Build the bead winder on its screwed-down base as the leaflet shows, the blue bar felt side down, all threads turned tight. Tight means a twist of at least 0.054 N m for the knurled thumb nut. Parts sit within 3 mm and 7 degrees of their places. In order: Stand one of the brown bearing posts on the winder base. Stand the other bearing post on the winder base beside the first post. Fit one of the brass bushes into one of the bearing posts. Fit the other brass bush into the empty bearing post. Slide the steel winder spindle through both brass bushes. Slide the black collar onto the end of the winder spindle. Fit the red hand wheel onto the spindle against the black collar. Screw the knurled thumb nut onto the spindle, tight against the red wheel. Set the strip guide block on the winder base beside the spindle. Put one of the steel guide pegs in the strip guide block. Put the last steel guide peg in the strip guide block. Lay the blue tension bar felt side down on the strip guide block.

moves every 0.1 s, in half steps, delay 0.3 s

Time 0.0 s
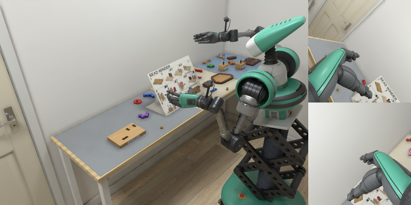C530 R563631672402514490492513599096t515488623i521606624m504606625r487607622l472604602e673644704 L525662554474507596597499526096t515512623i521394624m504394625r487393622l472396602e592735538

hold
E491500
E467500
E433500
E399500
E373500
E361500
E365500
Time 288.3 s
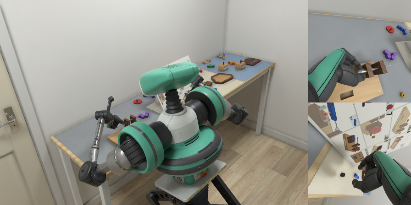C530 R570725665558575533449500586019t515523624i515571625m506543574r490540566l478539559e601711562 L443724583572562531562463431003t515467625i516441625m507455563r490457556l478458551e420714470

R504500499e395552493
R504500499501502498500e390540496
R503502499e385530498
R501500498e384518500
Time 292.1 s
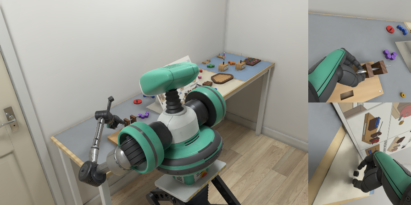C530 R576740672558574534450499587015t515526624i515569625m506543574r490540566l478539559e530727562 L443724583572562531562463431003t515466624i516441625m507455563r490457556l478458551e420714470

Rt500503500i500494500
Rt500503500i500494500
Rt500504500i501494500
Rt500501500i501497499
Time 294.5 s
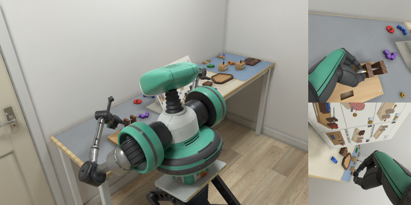C530 R581699672578549538454504589004t515532625i516559626m506544564r490542558l478541553e537724570 L443724583572562531562463431003t515466624i516441625m507455563r490457556l478458551e420714470

R519392500514504465500e525480525
R519392500514506465500e529480526
R515394499514506465500
R511396497514504463500
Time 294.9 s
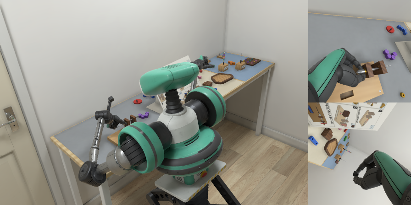C530 R586676672589525539459506591004t515532625i516559626m506544564r490542558l478541553e541721575 L443724583572562531562463431003t515466624i516441625m507455563r490457556l478458551e420714470

R506398496514504463500
R502402492514506463500
R499404491514506463500
R495406490514506463500
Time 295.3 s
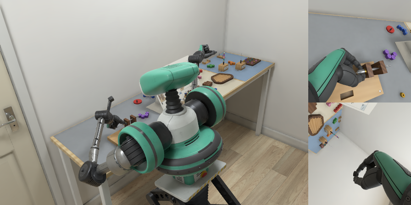C530 R589653672593497536464507593004t515532625i516559626m506544564r490542558l478541553e548716580 L443724583572562531562463431003t515466624i516441625m507455563r490457556l478458551e420714470

R492408487514506465500
R488410486512506464500
R484414484512506462500t502508498r499501499e525480513
R478416482512508462500
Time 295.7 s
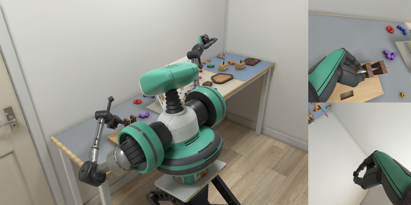C530 R589632670590470530470506595004t515532625i516559626m506544564r490542558l478541553e555712584 L443724583572562531562463431003t515466624i516441625m507455563r490457556l478458551e420714470

R473420481512508462500
R471422478512508462500
R468426477512506464500
R466426476512506464500
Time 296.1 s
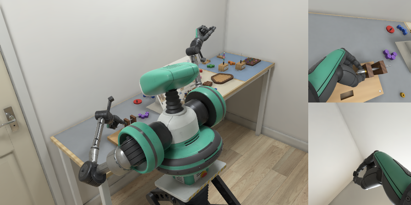C530 R585614666580445522477505597004t516532625i516559626m506544564r490542557l478541552e560707587 L443724583572562531562463431003t515466624i516441625m507455563r490457556l478458551e420714470

R462428475512508462500
R458432474512508462500
R454438472512508464500
R454440472512508464500
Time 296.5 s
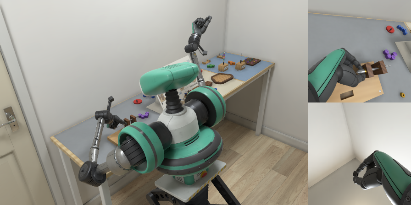C530 R577597661564424513483502599004t516532625i516559626m506544564r490542557l478541552e566702589 L443724583572562531562463431003t515466624i516441625m507455563r490457556l478458551e420714470

R454446474512510462500
R452450474512510462500
R452458474512508464500
R450462473512508464500
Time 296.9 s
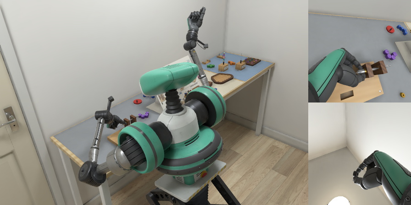C530 R567584655543410502489497599004t516532625i516559626m506544564r490542557l478541552e572697590 L443724583572562531562463431003t515466624i516441625m507455563r490457556l478458551e420714470

R447466474512510462500
R447470476514510463500
R444478478512510464500
R444482478512510464500
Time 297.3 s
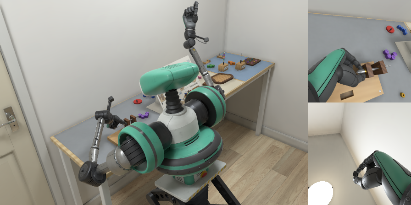C530 R556575650518402492494491599004t516532625i516559626m506544564r490542557l478541552e578692591 L443724583572562531562463431003t515466624i516441625m507455563r490457556l478458551e420714470

R443486475512510464500
R443490475512510464500
R441496474514510463500
R439500476514510463500
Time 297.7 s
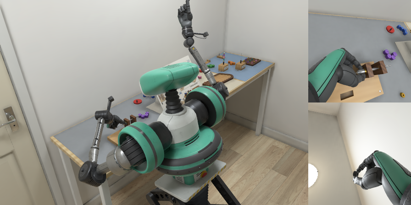C530 R543571645491402483498483599004t516532625i516559626m506544564r490542557l478541552e582687591 L443724583572562531562463431003t515466624i516441625m507455563r490457556l478458551e420714470

R435506479512510464500
R436510477512510464500
R438516478514512465500
R438520478514512465500
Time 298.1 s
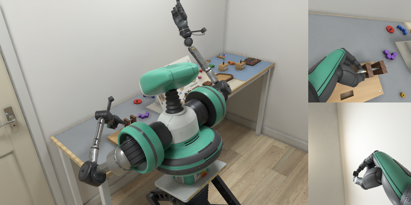C530 R530570639465409476500474597004t516532625i516559626m506544564r490542557l478541552e585684590 L443724583572562531562463431003t515466624i516441625m507455563r490457556l478458551e420714470

R439524480514510465500e484512503
R443526481514510465500e459534510
R446532484514512465500e448544510
R446538484514510465500
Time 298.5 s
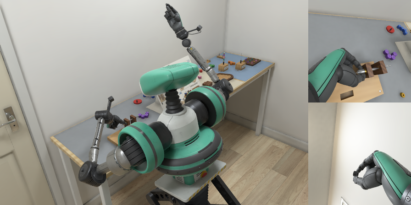C530 R516575635441424472500466594004t516532625i516559626m506544564r490542557l478541552e587682590 L443724583572562531562463431003t515466624i516441625m507455563r490457556l478458551e420714470

R450540486514510465500
R454544485514510465500
R456548488514510465500
R457552490514510465500
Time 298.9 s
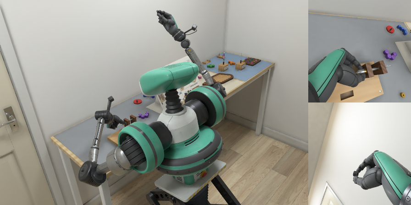C530 R503582632423444471496458590004t516532625i516559626m506544564r490542557l478541552e579688591 L443724583572562531562463431003t515466624i516441625m507455563r490457556l478458551e420714470

R458558493514510463500
R462562494514510463500
R466566495514510465500
R468570496514510465500
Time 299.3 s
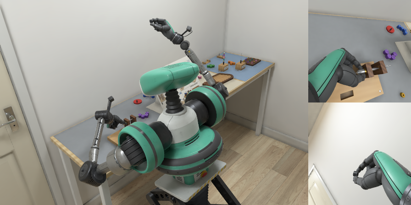C530 R494594630409468473491450586004t516532625i516559626m506544564r490542557l478541552e581688590 L443724583572562531562463431003t515466624i516441625m507455563r490457556l478458551e420714470

R470576496514510465500
R473580500514510465500
R474584502514508465500
R474586502514508463500
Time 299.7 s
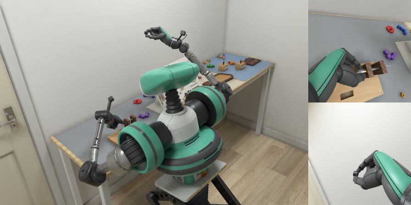C530 R486609629403495478484445582004t516532625i516559626m506544564r490542557l478541552e586686589 L443724583572562531562463431003t515466624i516441625m507455563r490457556l478458551e420714470

R474588502514510463500
R477588501514510465500
R477588501514510465500
R474588502514510465500
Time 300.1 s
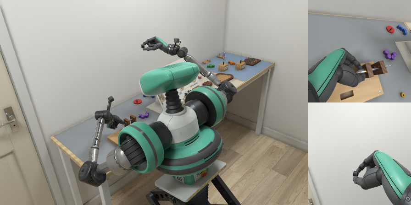C530 R480628630404522485475443578004t516532625i516559626m506544564r490542557l478541552e591685586 L443724583572562531562463431003t515466624i516441625m507455563r490457556l478458551e420714470

R474586502514510465500t500509498i501493498
R476582503513508466500
R483564501511506474500
R487544500506506481500
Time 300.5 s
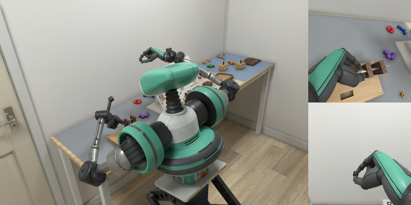C530 R476648631412547495466443574004t516532625i516559626m506544564r490542557l478541552e595681585 L443724583572562531562463431003t515466624i516441625m507455563r490457556l478458551e420714470

R494522500503504490500
hold
hold
hold
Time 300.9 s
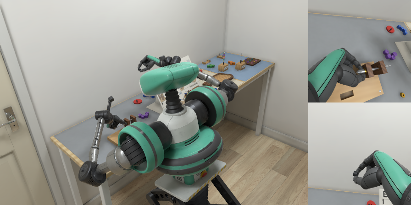C530 R472660631421561503459445573004t515533625i516559626m506544564r490542557l478541552e593682586 L443724583572562531562463431003t515466624i516441625m507455563r490457556l478458551e420714470

hold
R509470486493498496500
R516438470486496491500
R524412457481494487500
R526412454476492484500
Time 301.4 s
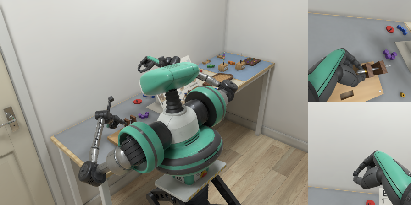C530 R472661631421562502459445573004t515533625i516559626m506544564r490542557l478541552e593682586 L443724583572562531562463431003t515466624i516441625m507455563r490457556l478458551e420714470

R526426454472492482500
R524454453468490481500
R518494458467490479500
R511528466467490479500
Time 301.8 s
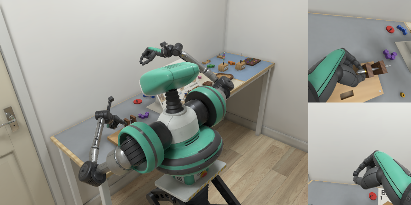C530 R477644622428568489451461578004t515533625i516559626m506544564r490542557l478541552e588678590 L443724583572562531562463431003t515466624i516441625m507455563r490457556l478458551e420714470

R504564474469492479500
R498590480470492482500
R495606484471492484500
R493610489475492486500
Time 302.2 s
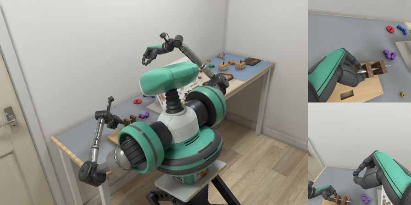C530 R481645613439573468443487581004t515533625i516559626m506544564r490542557l478541552e581675593 L443724583572562531562463431003t515466624i516441625m507455563r490457556l478458551e420714470

R492610493479494487500
R490612497483494488500
R489612501484496491500
R488612504486496491500
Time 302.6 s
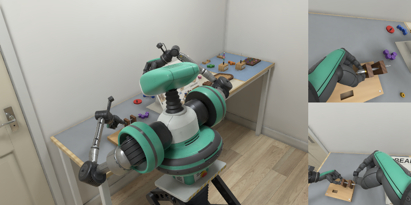C530 R480667610449571451438509578004t515533625i516559626m506544564r490542557l478541552e586679591 L443724583572562531562463431003t515466624i516441625m507455563r490457556l478458551e420714470

R487610506488498492500
R486612504489496494500
R485612506489498494500
R485612506488498492500
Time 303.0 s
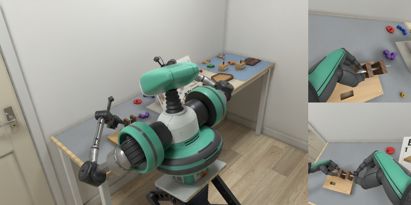C530 R478690610456568442437522574004t515533625i516559626m506544564r490542557l478541552e588684588 L443724583572562531562463431003t515466624i516441625m507455563r490457556l478458551e420714470

R487610506490498492500
R487602502489496494500
R480572491493498496500
R473536481
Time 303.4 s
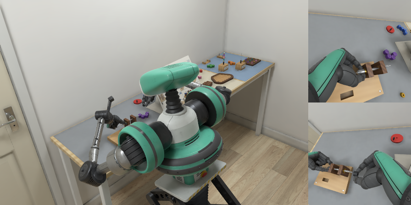C530 R475713611460565436436531571004t515533625i516559626m506544564r490542557l478541552e586691587 L443724583572562531562463431003t515466624i516441625m507455563r490457556l478458551e420714470

R480510483
hold
hold
hold
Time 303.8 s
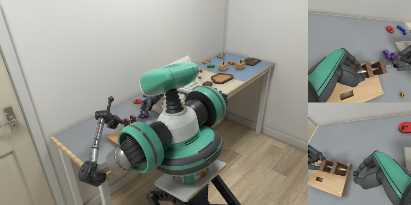C530 R471726609463563432436536568004t515533625i516559626m506544564r490542557l478541552e581698587 L443724583572562531562463431003t515466624i516441625m507455563r490457556l478458551e420714470

hold
R493498496500502500500
R486496491500504500500
R482496490500504500500
R484496493500504500500
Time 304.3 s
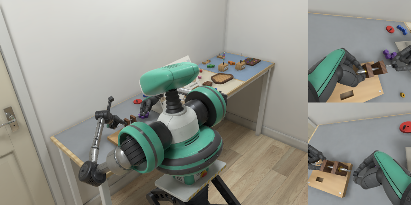C530 R471726608463564433436535569004t515533625i516559626m506544564r490542557l478541552e581698587 L443724583572562531562463431003t515466624i516441625m507455563r490457556l478458551e420714470

R487498494
R491500495500502500500
R492500493
R490498491
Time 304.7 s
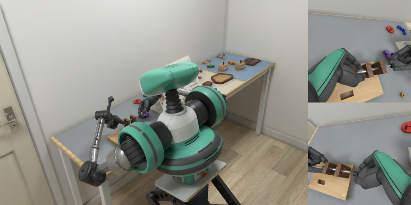C530 R468726607461564433438536570004t515533625i516559626m506544564r490542557l478541552e579699587 L443724583572562531562463431003t515466624i516441625m507455563r490457556l478458551e420714470

R492498491
R496500492
R497500495
R497500497
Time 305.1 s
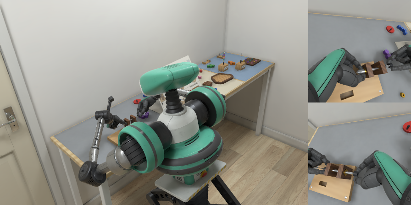C530 R466726605460564434439536571004t515533625i516559626m506544564r490542557l478541552e578699587 L443724583572562531562463431003t515466624i516441625m507455563r490457556l478458551e420714470

R496498499
R496498499
R497498497
hold
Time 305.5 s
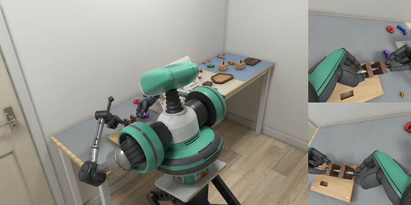C530 R465726604460564434439536571004t515533625i516559626m506544564r490542557l478541552e578700587 L443724583572562531562463431003t515466624i516441625m507455563r490457556l478458551e420714470

R499500497t502508497
hold
hold
hold
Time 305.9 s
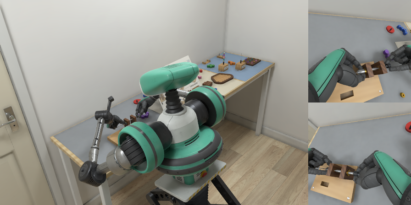C530 R464726604460564434439536571004t515533625i516559626m506544564r490542557l478541552e577700587 L443724583572562531562463431003t515466624i516441625m507455563r490457556l478458551e420714470

hold
R499500497
R497502495
R496502494497500501500
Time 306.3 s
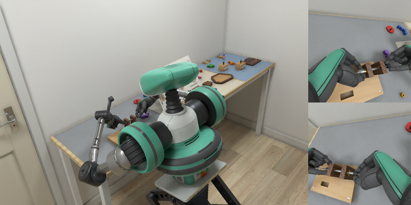C530 R464726604460564434439536571004t516533624i516559626m506544564r490542557l478541552e577700587 L443724583572562531562463431003t515466624i516441625m507455563r490457556l478458551e420714470

R495500496
R497498497500500500500
R497498497
R496498494
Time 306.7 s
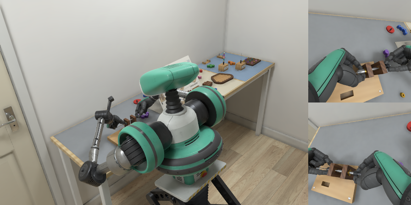C530 R463726603460563433439536570004t516533624i516559626m506544564r490542557l478541552e577700587 L443724583572562531562463431003t515466624i516441625m507455563r490457556l478458551e420714470

R494500494
R494500494
R494498494
R494498494
